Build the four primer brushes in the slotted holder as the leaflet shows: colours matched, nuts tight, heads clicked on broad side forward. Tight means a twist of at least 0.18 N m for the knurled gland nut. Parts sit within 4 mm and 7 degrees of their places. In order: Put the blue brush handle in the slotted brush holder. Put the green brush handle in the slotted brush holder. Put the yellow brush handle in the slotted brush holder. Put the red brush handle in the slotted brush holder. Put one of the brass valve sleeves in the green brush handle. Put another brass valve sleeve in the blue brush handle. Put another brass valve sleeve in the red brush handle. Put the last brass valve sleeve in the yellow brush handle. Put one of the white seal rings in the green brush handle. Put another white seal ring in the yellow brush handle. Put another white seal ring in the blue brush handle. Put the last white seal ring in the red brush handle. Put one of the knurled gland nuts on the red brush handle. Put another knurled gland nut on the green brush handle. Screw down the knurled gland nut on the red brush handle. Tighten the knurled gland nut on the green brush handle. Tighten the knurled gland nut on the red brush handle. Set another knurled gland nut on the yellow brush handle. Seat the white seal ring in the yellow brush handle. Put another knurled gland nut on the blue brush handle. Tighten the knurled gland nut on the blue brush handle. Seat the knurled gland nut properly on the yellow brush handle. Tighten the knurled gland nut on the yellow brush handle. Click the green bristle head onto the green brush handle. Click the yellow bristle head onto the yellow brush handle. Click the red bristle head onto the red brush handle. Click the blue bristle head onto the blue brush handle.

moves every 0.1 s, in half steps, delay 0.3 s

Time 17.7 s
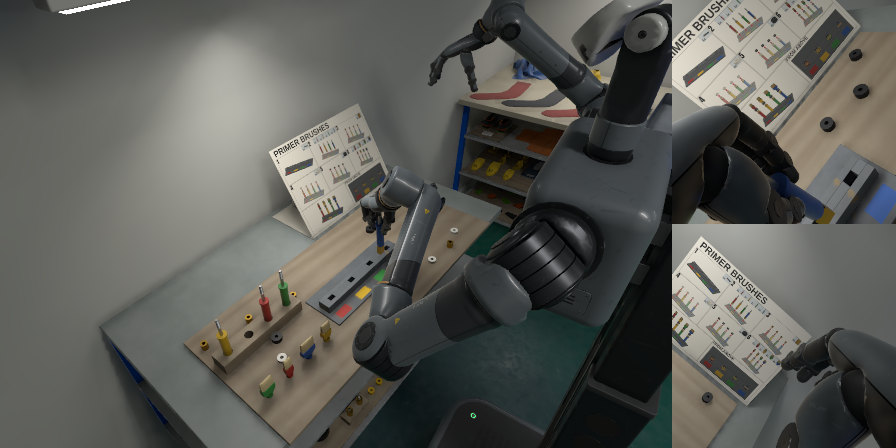C539 R572610537500600499419500558096t517487622i529606623m506607625r482607621e660619508 L518677468500600500549500413012t517468623i525440625m506439625r487458557e511657361

hold
L498500498
hold
hold
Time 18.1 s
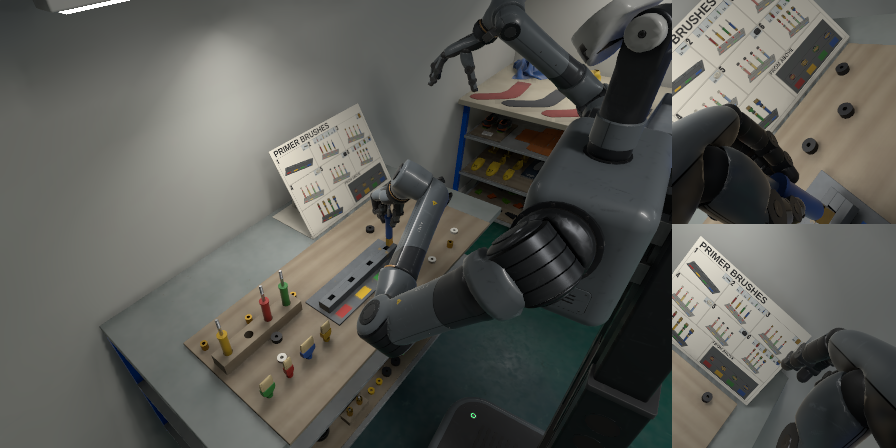C539 R572610537500600499419500558096t517487622i529606623m506607625r482607621e660619508 L523680478500600500549500413012t517468623i525440625m506439625r487458557e513657372

hold
L495506505502506502500
L490514508503508505500
L493518505502506502500
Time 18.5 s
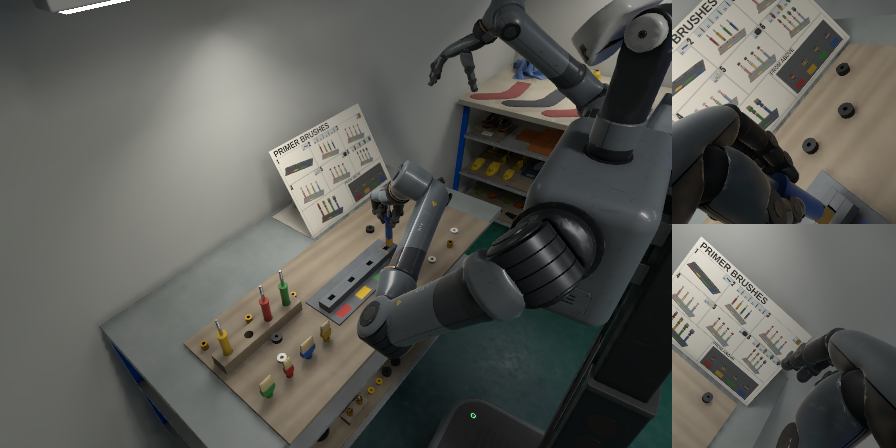C539 R572610536500600499419500558096t517487622i529606623m506607625r482607621e660619508 L523680478500600500549500413012t517468623i525440625m506439625r487458557e513657372

L498516502
L500510500
L502506500
L502506500
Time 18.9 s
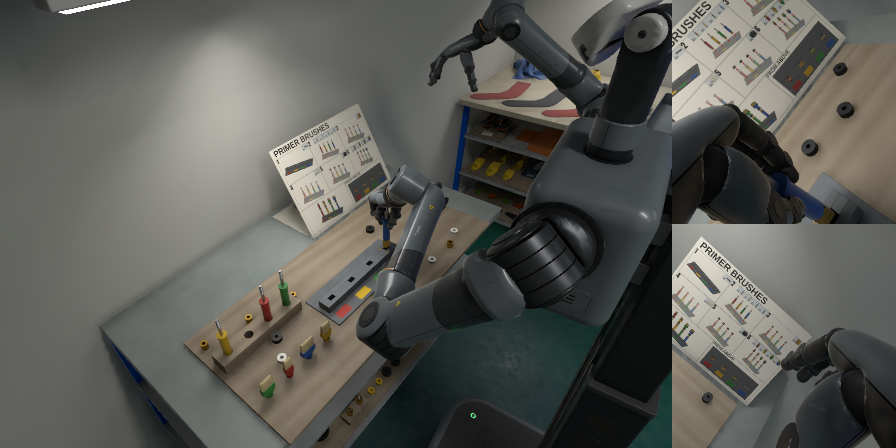C539 R572610536500600499419500558096t517487622i529606623m506607625r482607621e660619508 L522684479499600501545502411012t517468623i525440625m506439625r487458557e513657371

L500508500
L500512500
L500516498t500486495r500499500
L500510500
